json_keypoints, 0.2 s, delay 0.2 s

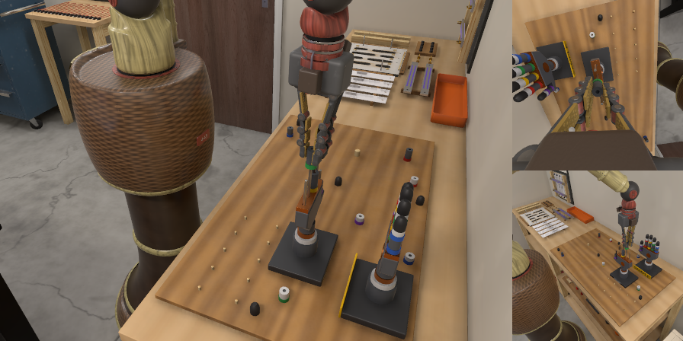R 597 -211 306, 0 0 -100, -100 8 0, 17. Base. Camera 783 -794 693, -37 72 -58, 89 46 0
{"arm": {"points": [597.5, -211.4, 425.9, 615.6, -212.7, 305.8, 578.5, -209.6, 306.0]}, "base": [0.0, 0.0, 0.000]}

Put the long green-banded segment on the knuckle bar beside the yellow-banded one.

{"arm": {"points": [597.9, -211.4, 417.8, 614.7, -212.6, 297.8, 580.4, -209.8, 297.9]}, "base": [-0.1, 0.0, 0.000]}
